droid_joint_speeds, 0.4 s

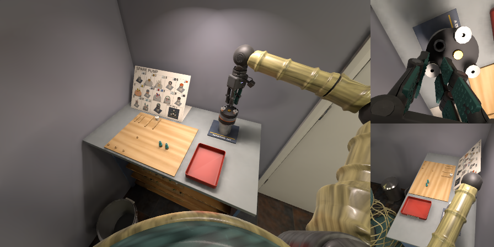R joints 101 66 88 104 -84 -97 -157, 706 -415 1086, -1 0 -100, -26 97 0, 22. Torso joints 665. Base. Head -13 43. Camera 131 -20 1519, 71 -16 -68, -23 -97 0

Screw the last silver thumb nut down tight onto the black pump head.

[-0.10, 0.01, 0.09, 0.01, -0.04, 0.00, 0.01, 0.88, 0.008, 0.000, 0.000, 0.000, 0.00, 0.00]
